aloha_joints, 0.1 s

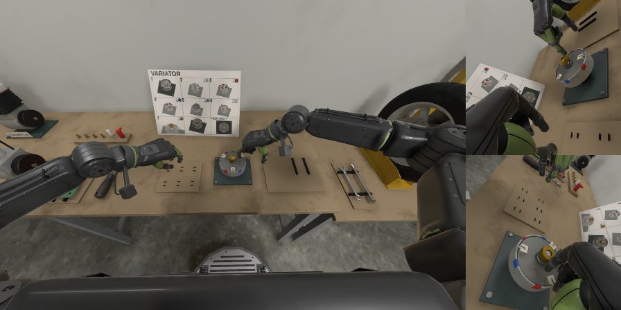R joints 83 44 -94 104 95 -47 -21, 454 -77 881, 1 0 -100, 25 97 0, 53, tips 15 0 124, 13 91 125, 6 43 74, -10 40 66, -21 39 60. L joints 34 73 -44 131 65 -40 -4, 415 196 910, 30 -8 -95, -54 80 -24, 8, tips 15 -31 124, 15 -63 125, 6 -44 74, -10 -40 66, -21 -39 60. Torso joints 389. Base. Head -1 51. Camera 97 -1 1352, 62 -1 -78, -2 -100 0
[0.589, 1.282, -0.774, 2.278, 1.136, -0.699, -0.071, 0.08, 0.015, -0.031, 0.124, 0.015, -0.063, 0.125, 0.006, -0.044, 0.074, -0.010, -0.040, 0.066, -0.021, -0.039, 0.060, 1.449, 0.765, -1.642, 1.811, 1.658, -0.819, -0.359, 0.55, 0.015, 0.000, 0.124, 0.013, 0.091, 0.125, 0.006, 0.043, 0.074, -0.010, 0.040, 0.066, -0.021, 0.039, 0.060, 0.389, 0.000, 0.000, 0.000, -0.016, 0.897]

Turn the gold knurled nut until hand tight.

[0.590, 1.280, -0.774, 2.275, 1.137, -0.700, -0.073, 0.08, 0.015, -0.031, 0.124, 0.015, -0.064, 0.126, 0.006, -0.044, 0.074, -0.010, -0.040, 0.066, -0.021, -0.039, 0.060, 1.449, 0.782, -1.650, 1.868, 1.619, -0.810, -0.304, 0.56, 0.015, 0.000, 0.125, 0.015, 0.094, 0.125, 0.006, 0.043, 0.074, -0.010, 0.040, 0.066, -0.021, 0.039, 0.060, 0.389, 0.000, 0.000, 0.000, -0.015, 0.897]
